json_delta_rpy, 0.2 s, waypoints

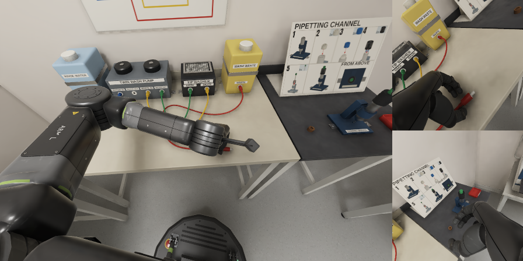R 429 -329 303, 49 42 -76, 52 -84 -13, 29, tips 15 25 125, 24 69 125, 7 69 126, -10 41 66, -22 39 59. L 420 -13 16, -1 -11 -99, -99 11 0, 30, tips 15 -25 124, 24 -70 125, 6 -70 125, -10 -40 66, -21 -39 59. Base. Head 12 46. Camera 134 14 484, 58 14 -80, 20 -98 -3

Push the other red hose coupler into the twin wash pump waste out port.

{"right": {"position": {"x": 0.1, "y": -0.1, "z": -0.1}, "rotation": {"roll": -0.1, "pitch": 0.0, "yaw": 0.0}, "thumb": {"thumb_x": 0.3, "thumb_y": -0.2, "thumb_z": -0.1}, "index": {"index_x": 0.0, "index_y": -0.1, "index_z": 0.0}, "middle": {"middle_x": -0.3, "middle_y": 0.1, "middle_z": -0.4}, "ring": {"ring_x": 0.0, "ring_y": 0.1, "ring_z": -0.5}, "little": {"little_x": 0.4, "little_y": 0.3, "little_z": -0.3}}, "left": {"position": {"x": -1.4, "y": -0.4, "z": 0.0}, "rotation": {"roll": -0.4, "pitch": -0.1, "yaw": -3.0}, "grip": 0.30, "thumb": {"thumb_x": 0.3, "thumb_y": 0.0, "thumb_z": -0.1}, "index": {"index_x": -0.6, "index_y": 1.5, "index_z": 0.4}, "middle": {"middle_x": 0.2, "middle_y": 1.1, "middle_z": 0.1}, "ring": {"ring_x": -0.1, "ring_y": 0.1, "ring_z": 0.2}, "little": {"little_x": 0.5, "little_y": -0.2, "little_z": -0.6}}, "base": {"forward": 0.1, "left": 0.0, "turn_left": 0.0}}
